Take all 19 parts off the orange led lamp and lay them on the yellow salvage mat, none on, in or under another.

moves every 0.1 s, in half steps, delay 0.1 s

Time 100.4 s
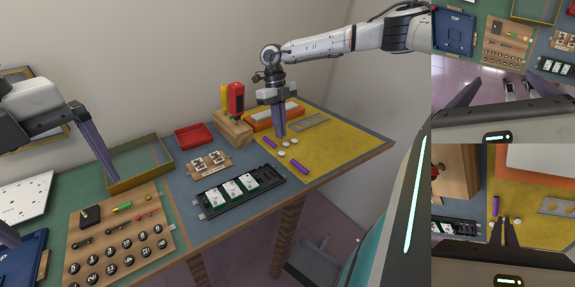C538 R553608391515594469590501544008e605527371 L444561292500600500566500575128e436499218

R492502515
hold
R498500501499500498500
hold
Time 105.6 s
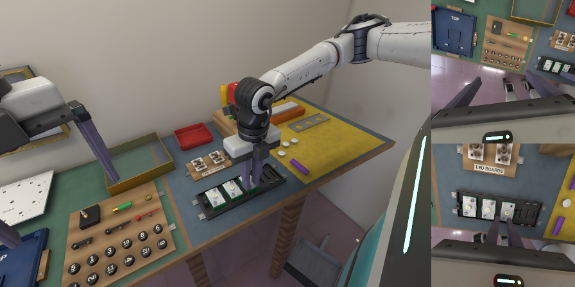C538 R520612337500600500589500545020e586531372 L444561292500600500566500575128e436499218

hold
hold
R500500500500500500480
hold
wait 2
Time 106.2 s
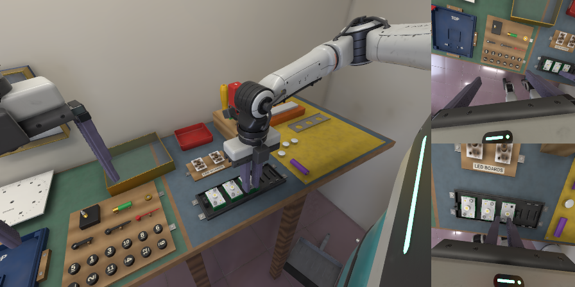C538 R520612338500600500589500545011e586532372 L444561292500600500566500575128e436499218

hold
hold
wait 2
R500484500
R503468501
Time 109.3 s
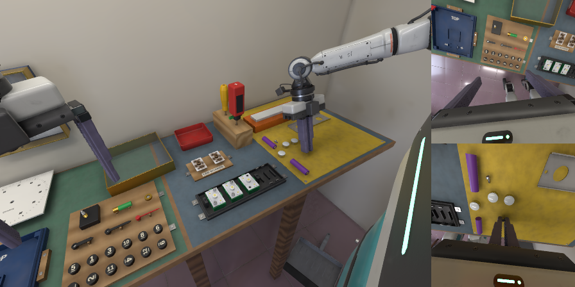C538 R573615375515594469590500544008e626526364 L444561292500600500566500575128e436499218

hold
R500500500
hold
hold
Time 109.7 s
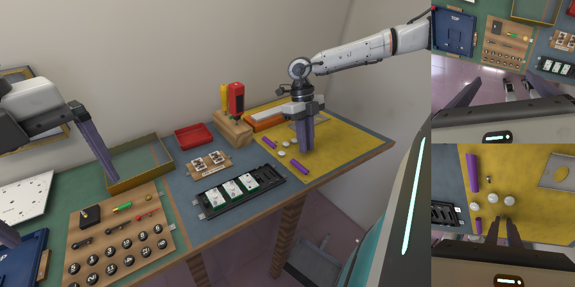C538 R573615375515594469590500544020e626526364 L444561292500600500566500575128e436499218

hold
hold
hold
R500488500
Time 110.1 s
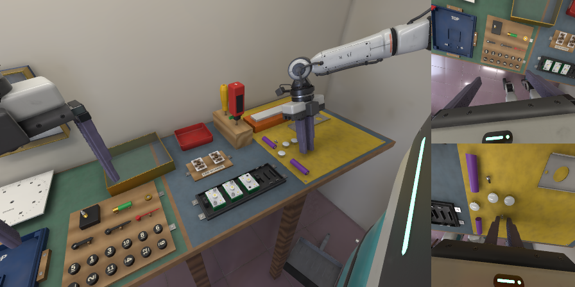C538 R573615375515594469590500544020e626526364 L444561292500600500566500575128e436499218

R497476499
R481462490
R462454479e489486508
R439466471508500502500
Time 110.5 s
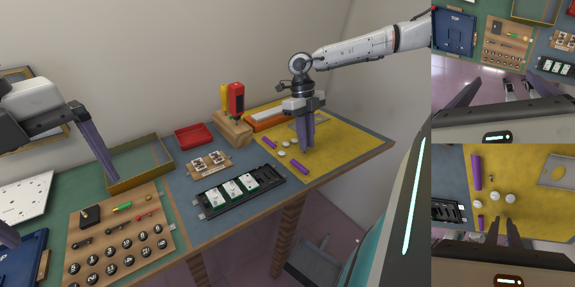C538 R570609373515594469590500544020e625524365 L445561292500600500566500575128e436499218

R420486465514500506500
R412498458514500509500
R410500457513500507500
R408502458513500507500
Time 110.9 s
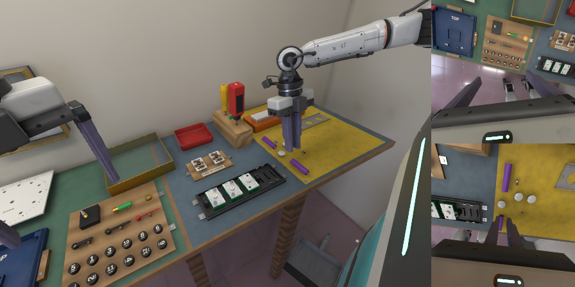C538 R552606365511597479590500544020e616524368 L444561292500600500566500575128e436499218

R408502458511500508500
R410500457511500508500
R410500457513500507500
R410500457513500507500
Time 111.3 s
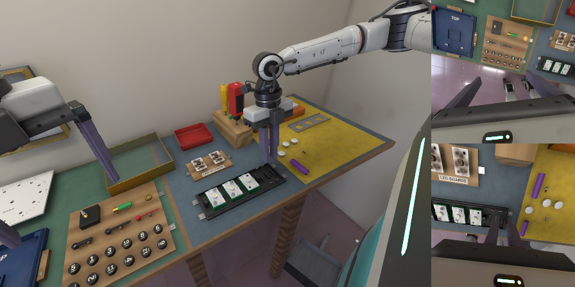C538 R532606356506599488590500545020e599526372 L445561292500600500566500575128e436499218

R410500459511500508500
R414500462511500508500
R425500465510500506500e422498494
R444500475507500505500
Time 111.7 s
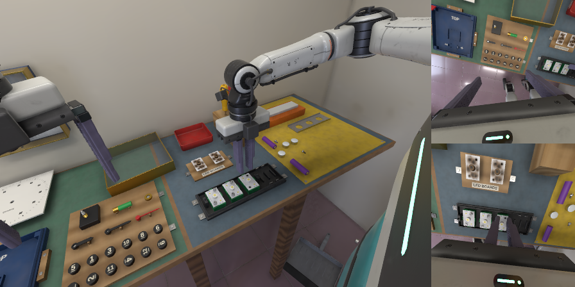C538 R513606347502600497590500545020e580527372 L444561292500600500566500575128e436499218

R465500485505500504500
R485500492
hold
hold
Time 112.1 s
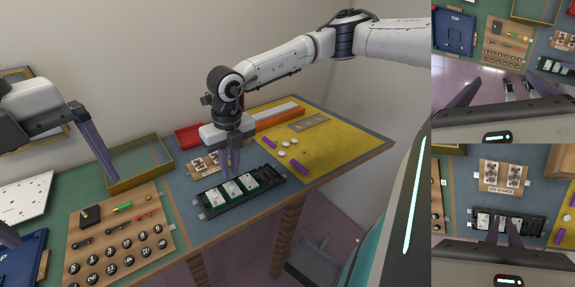C538 R506606344500600500590500544020e576527371 L445561292500600500566500575128e436499218

R502514499
R502526499
R500530500
R500526500
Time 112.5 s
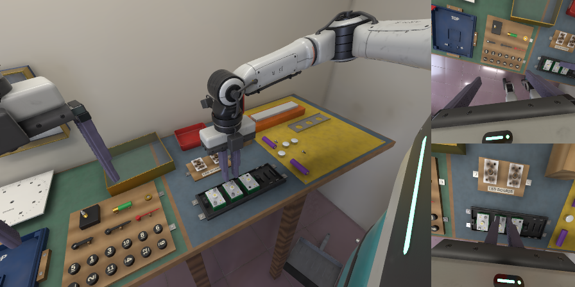C538 R506609344500600500590500544020e576530371 L444561292500600500566500575128e436499218

R500516500
R501506502
hold
R500500500500500500480
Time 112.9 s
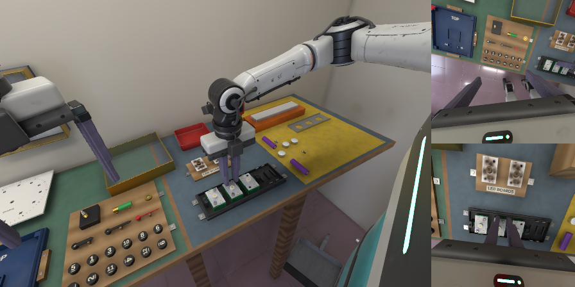C538 R506612344500600500590500544020e576531371 L444561292500600500566500575128e436499218

hold
hold
R500500500
hold
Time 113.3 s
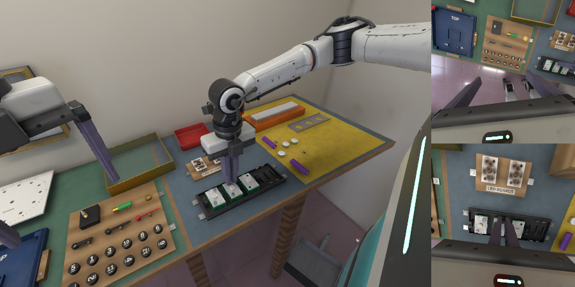C538 R506612344500600500590500545008e576531371 L444561292500600500566500575128e436499218

hold
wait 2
R500484500
R504468503
R520462517499500498500
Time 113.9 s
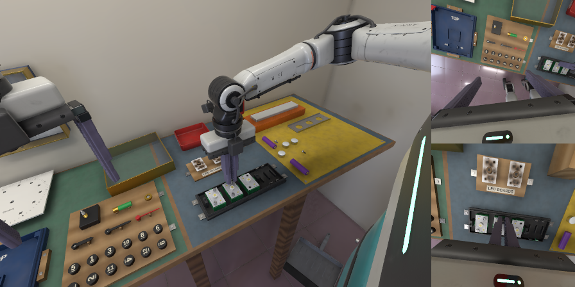C538 R507609344499600500590501544008e576529371 L444561292500600500566500575128e436499218

R544468531496500497500
R566482549491500496500
R584496560487500493500
R589504566487500493500
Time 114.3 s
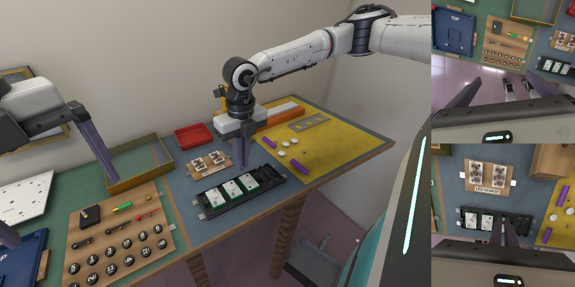C538 R520604354502600494590501545008e592526373 L445561292500600500566500575128e436499218

R589508566489500492500
R589508566489500492500
R589506566490500494500
R589506566490500494500
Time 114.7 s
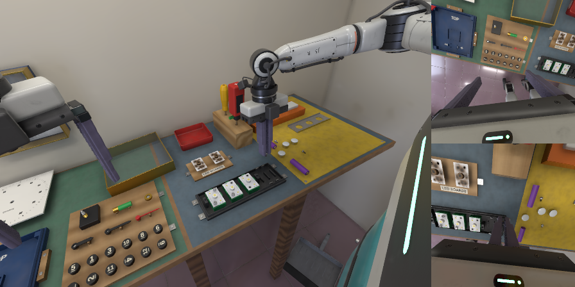C538 R540606369507599485590501544008e609526370 L444561292500600500566500575128e436499218

R584506569489500492500e542490489
R565506581487500493500
R539506590486500491500
R501506592489498492500
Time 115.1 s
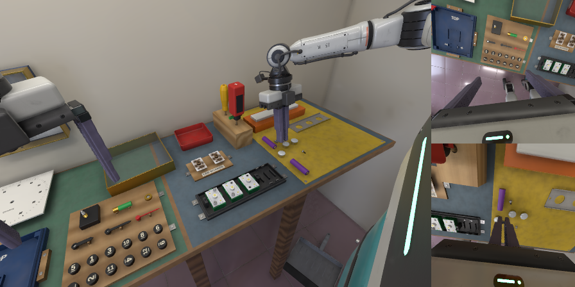C538 R555607386511596475590501544008e612525370 L445561292500600500566500575128e436499218

R471506586492498493500
R465506562495498496500
R472504537498500496500
R485500519
